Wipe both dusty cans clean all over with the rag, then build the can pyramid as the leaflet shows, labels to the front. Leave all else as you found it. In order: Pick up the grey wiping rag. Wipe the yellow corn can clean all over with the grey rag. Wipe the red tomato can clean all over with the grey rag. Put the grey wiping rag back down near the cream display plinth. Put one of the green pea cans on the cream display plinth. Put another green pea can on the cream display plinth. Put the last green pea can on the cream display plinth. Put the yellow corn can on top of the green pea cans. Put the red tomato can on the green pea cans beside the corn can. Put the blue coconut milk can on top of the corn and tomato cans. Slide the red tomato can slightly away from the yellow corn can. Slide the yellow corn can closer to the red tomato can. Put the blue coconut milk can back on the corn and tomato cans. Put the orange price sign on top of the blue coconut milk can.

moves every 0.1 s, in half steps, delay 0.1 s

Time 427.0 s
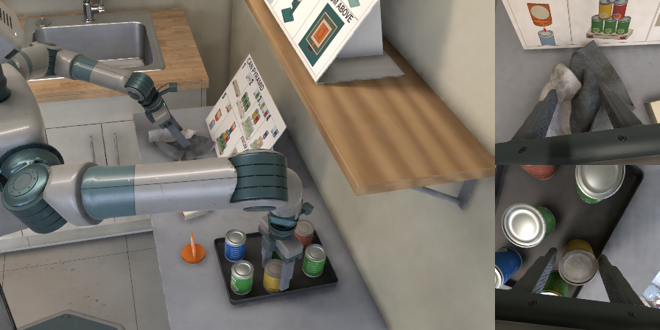C541 R536801480500600500552500414074e514668429 L463806626547586518536500407073e351743642

hold
hold
L499504497500500500490
L499504497499500502490
L499504497499500502490
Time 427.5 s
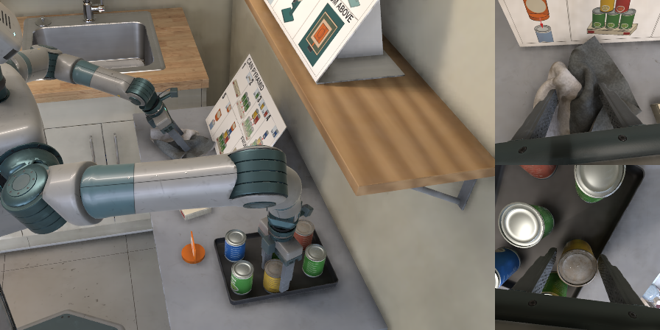C541 R536802479501600500552500414074e514668430 L464808627547586519536501407073e352744641

hold
hold
L499504497498500499490
L499504497498500499490
L499504497498500499490
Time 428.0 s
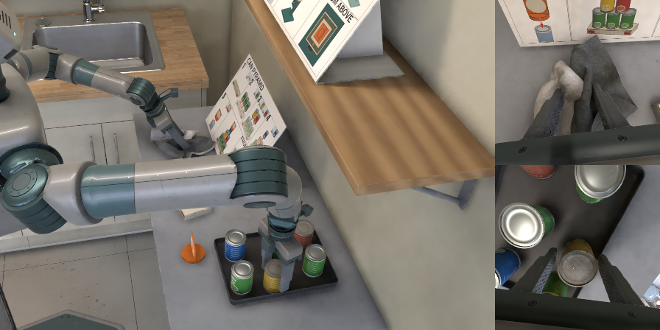C541 R536802480501600500552500414074e514668430 L464808627547586519537501407054e352744641

L499504497498500499490
L499504497498500499490
L499504497497500501490
L499504497497500501490
L500504496497500501490
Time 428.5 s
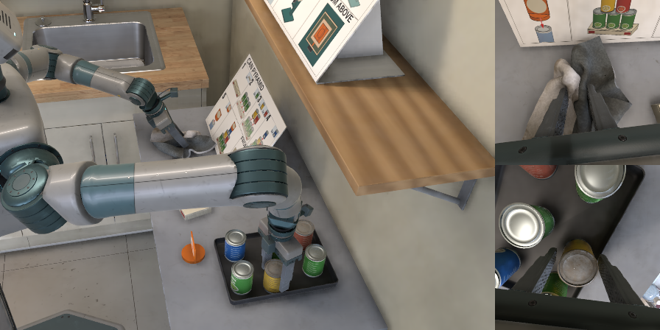C541 R536802480501600500552500414074e514668430 L464808627547586519537501407025e352744641

L500504496498500499490
L500504496500500500490
L498504495500502500492
L497504497499502502492
L497504497497500501493
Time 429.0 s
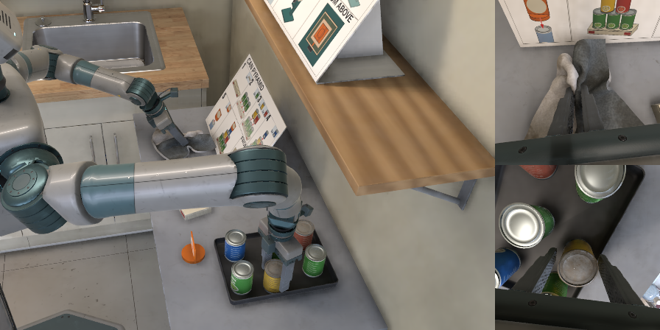C541 R536802480501600500552500414074e514668430 L464808627547586519536501407013e352744641

L497504497497500501493
L497504497498500499494
L497504497498500499494
L499504497498500499494
hold
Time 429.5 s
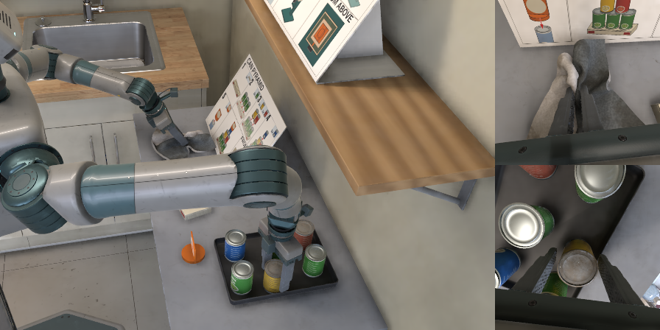C541 R536802480501600500552500414074e514668430 L464808627547586519536500407012e351744641

hold
hold
L497504497499500502500
R498498499
hold
R497496497
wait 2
R498498499
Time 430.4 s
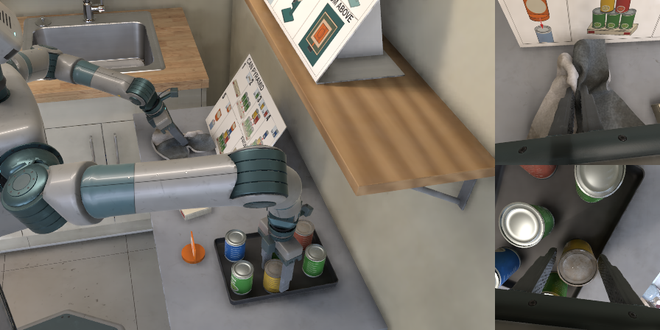C541 R536802479501600500552500414074e513668430 L464808627547586519536501407012e352744641

hold
R500498500500500500460
R498498499500500500460
R498498499500500500460
R498500499500500500490
R498496499500500500490 L499500497
R498470499500500500490e496500475 L500468496499506497500
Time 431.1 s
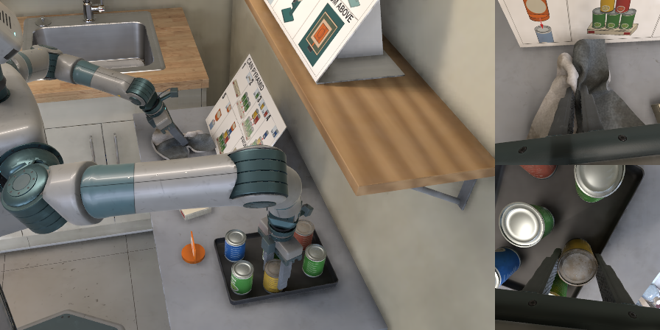C541 R536802479501600500552500414057e513668430 L464808627547586519536501407012e352744641

R498434499499500502500e489484455 L500426496501514496500
R497394503501504503500e480462445 L501380496502522494500
R492366510505512504500 L501352496505526493500
R478362537511536511500 L501340496503528493500
R468372569518564520500 L501338496505530491500
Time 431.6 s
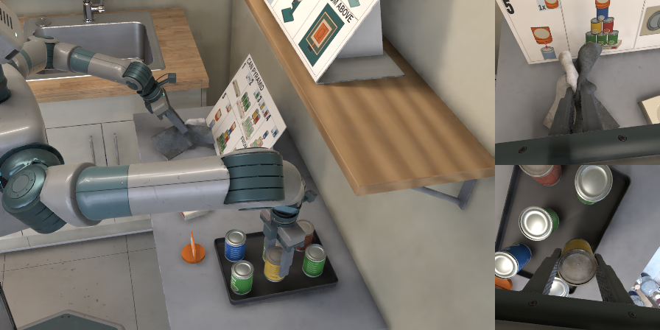C541 R535784481499600502546503411057e509660420 L464788626552584515525502403012e349735645

R454390600522592532500 L501336496503530491500
R446406621524612543500 L505340493503532491500
R442414632523622553500e503496516 L510354467504536489500e503440516
R438418637520624561500e505502521 L519374432505542487500
R438418637515622570500e507506526 L527406393506548485500
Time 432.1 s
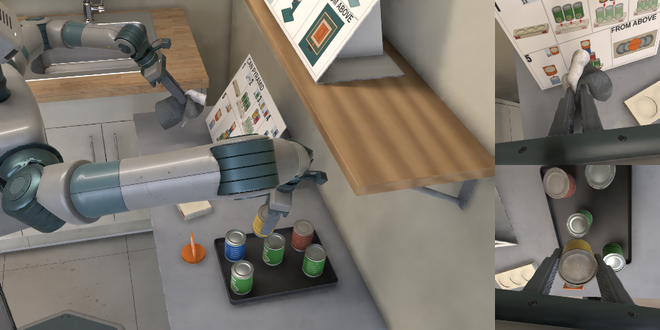C541 R525765503481595524475519405057e507655421 L466759623559580505503504400011e348722649

R438418637508620576500e509508533 L536432364506550483500
R439418635503614582500 L540452346504552482500
R443420630499606583500 L541462338505554481500
R457440597499576566500 L542466336503554482500
R475462557500546540500 L540466336501554479500e587526483
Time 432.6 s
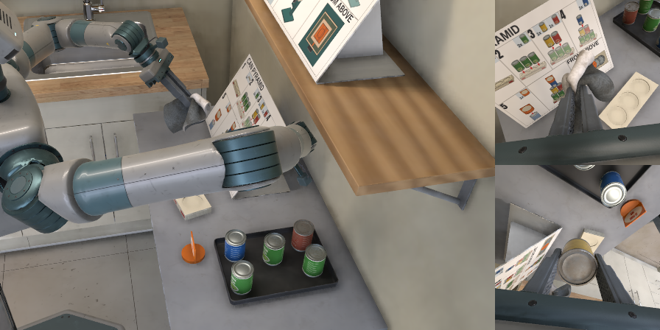C541 R514750528462579548415490449057e508655428 L474748595567573487471509405011e361724648

L538464335501552481500
L536464334499552480500
L535466338499550480500
R498498499 L533468348498548482500
L525476388499536487500
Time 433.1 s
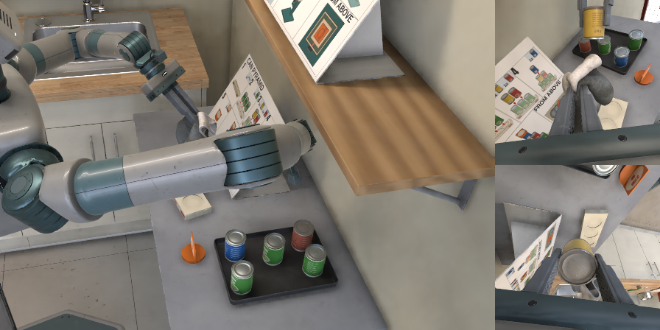C541 R513748531460576552411483457057e509655428 L481742564567565464443514419010e380729644

L512484434
L502492471
hold
hold
hold
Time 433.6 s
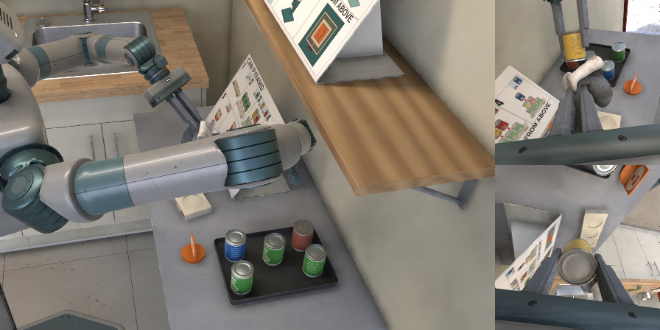C541 R513748531460576552411484457057e509655428 L483740556566562457436516425010e385731641

hold
L498498499501502498500
hold
hold
hold
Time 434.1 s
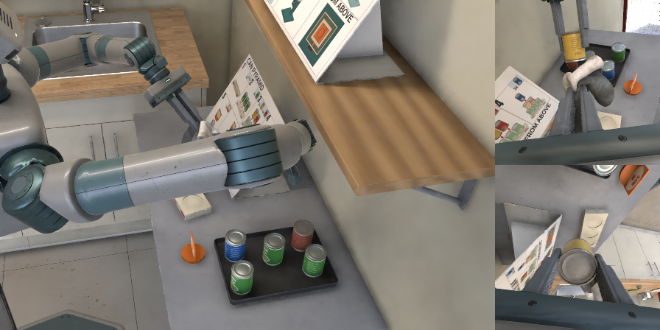C541 R513748531460576552411483457057e509655428 L483740556566562457436516425010e385731641

hold
hold
hold
hold
hold
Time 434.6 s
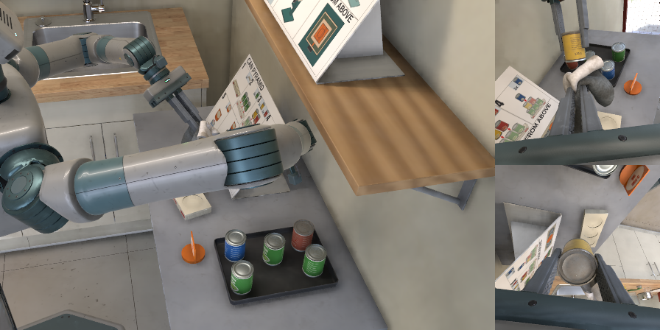C541 R513748531460576552411483457057e509655428 L483740556566562457436516425010e385731642

hold
hold
hold
hold
hold
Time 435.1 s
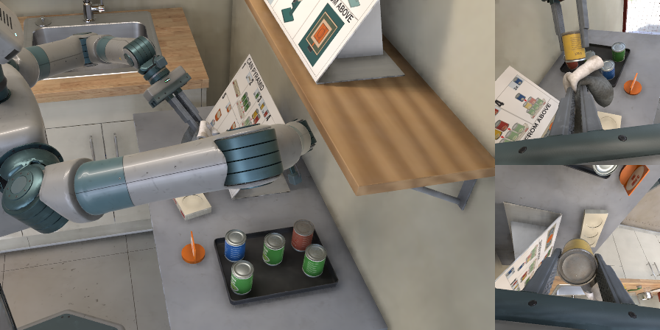C541 R513748531460576552411483457057e509655428 L483740556566562457436516425010e385731642

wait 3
R496498499 L534498466e555498478
L569500434502502501500
R497500497 L604500404
R500500496 L616500394504502500500
L609498398
L591496410
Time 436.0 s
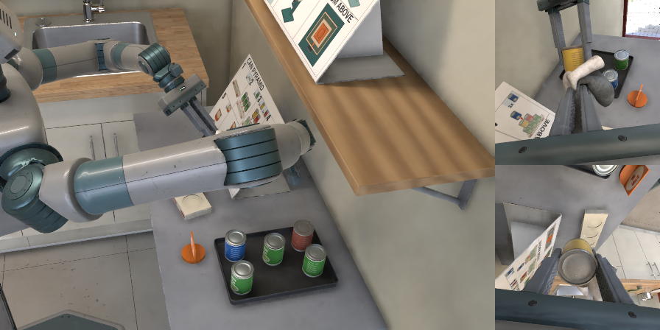C541 R513749531460576552411483457057e509655428 L498741543565563457435516426010e408732630

L559494439
hold
L509496488501500498500
hold
hold
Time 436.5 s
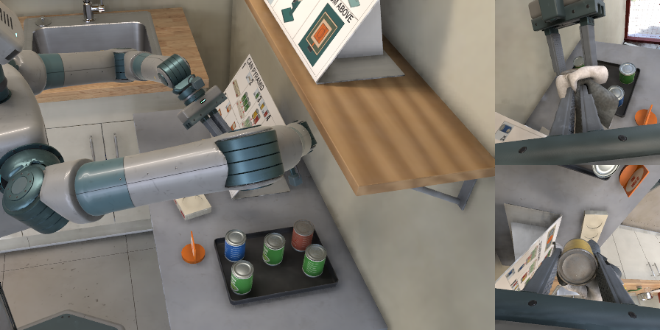C541 R513749531461576552411484457057e509655428 L508740533565563458435517426010e417732623

L501500498
hold
hold
hold
hold
